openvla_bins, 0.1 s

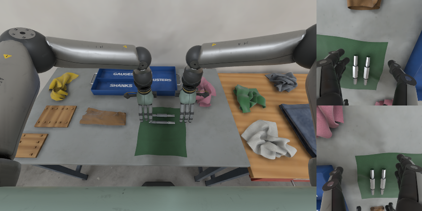R 135 14 711, 1 59 81, 1 81 -59, 126, tips 0 -75 145, 23 73 146, 0 73 146, -23 73 146. L -60 18 714, 1 59 81, 0 -81 59, 96, tips 0 57 148, 23 -66 147, 0 -57 149, -23 -68 146. Base. Head 0 54. Camera 665, 0 -58 -82

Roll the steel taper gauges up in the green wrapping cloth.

128 128 128 128 128 128 255 128 128 128 128 128 128 128 128 128 128 128 128 128 128 128 128 128 128 255 128 129 128 128 124 125 128 127 128 128 126 127 128 128 128 128 128
